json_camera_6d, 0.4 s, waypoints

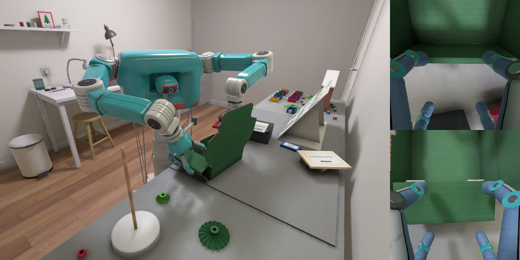R -14 101 676, 39 67 64, 5 68 -73, 92, tips 0 -53 123, 52 0 123, 0 53 123, -52 0 123. L 166 23 851, 3 90 44, -100 2 1, 93, tips 0 53 123, 51 0 121, 0 -53 123, -53 0 123. Base. Camera 464, 2 -90 -43
{"right": {"position": [-0.014, 0.101, 0.676], "rotation": [0.921, -0.315, -0.231, 0.046, 0.677, -0.735], "gripper": 0.092, "thumb": [0.000, -0.053, 0.123], "index": [0.052, 0.000, 0.123], "middle": [0.000, 0.053, 0.123], "ring": [-0.052, 0.000, 0.123]}, "left": {"position": [0.166, 0.023, 0.851], "rotation": [-0.003, 0.437, -0.899, -1.000, 0.022, 0.014], "gripper": 0.093, "thumb": [0.000, 0.053, 0.123], "index": [0.051, 0.000, 0.121], "middle": [0.000, -0.053, 0.123], "ring": [-0.053, 0.000, 0.123]}, "base": [0.000, 0.000, 0.000]}

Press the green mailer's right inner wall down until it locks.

{"right": {"position": [-0.012, 0.111, 0.683], "rotation": [0.858, -0.388, -0.337, 0.111, 0.780, -0.616], "gripper": 0.092, "thumb": [0.000, -0.053, 0.123], "index": [0.052, 0.000, 0.123], "middle": [0.000, 0.052, 0.123], "ring": [-0.052, 0.000, 0.123]}, "left": {"position": [0.167, 0.028, 0.856], "rotation": [-0.006, 0.464, -0.886, -1.000, 0.020, 0.017], "gripper": 0.092, "thumb": [0.000, 0.053, 0.123], "index": [0.054, 0.000, 0.124], "middle": [0.000, -0.053, 0.123], "ring": [-0.053, 0.000, 0.123]}, "base": [0.000, 0.000, 0.000]}
